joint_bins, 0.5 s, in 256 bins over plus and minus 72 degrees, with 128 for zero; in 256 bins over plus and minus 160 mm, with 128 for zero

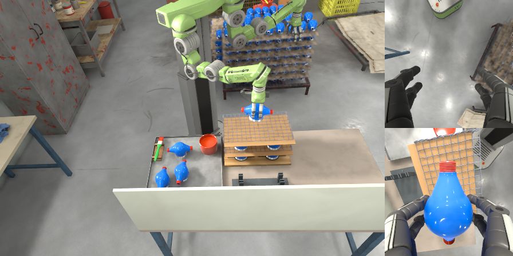R joints -4 14 82 21 108 161 -14, 572 -163 366, -1 0 -100, -59 81 1, 69, tips 19 -43 146, 18 42 146, -18 42 146, -18 -43 146. L joints 68 8 85 22 64 -152 -35, 263 645 343, 1 0 -100, -86 50 -1, 111, tips 18 64 147, 18 -64 146, -18 -64 147, -18 64 147. Torso joints 779. Base. Camera 1197 -1039 1396, -56 39 -73, 67 73 -12

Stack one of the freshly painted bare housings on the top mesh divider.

110 146 92 143 137 118 142 110 128 128 128 129 128 129 129 128 128 129 128 128 128 128 129 128 128 128 128 226 128 128 128 128 128 128 128 128 128 128 128 128 128 128 128 128
